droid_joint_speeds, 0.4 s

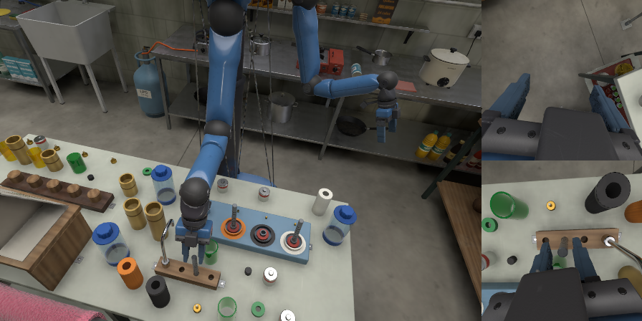R joints 54 18 88 1 -86 -2, 396 -650 153, 21 -27 -94, -79 -61 0, 33. L joints 3 14 108 2 -97 -5, 584 235 234, 42 -2 -91, -4 -100 0, 94. Torso joints 782. Base. Camera 716 -855 925, -46 54 -70, 73 68 6

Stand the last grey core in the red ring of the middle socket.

[0.00, -0.02, -0.13, 0.00, 0.16, 0.00, 0.64, 0.00, 0.00, 0.00, 0.00, 0.00, 0.00, 0.00, 0.000, 0.000, 0.000, 0.000]
